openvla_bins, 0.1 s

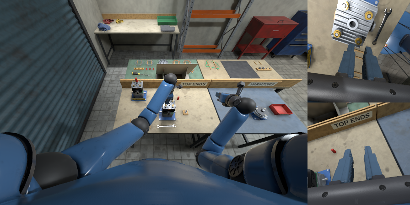R 437 -52 674, 12 -30 95, 99 13 -9, 24. L 99 -9 787, 0 56 83, 17 82 -55, 19. Base. Head 0 56. Camera 907, 0 -56 -83

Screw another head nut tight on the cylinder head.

128 128 128 128 128 128 65 128 129 131 128 128 128 52 128 128 128 128 128
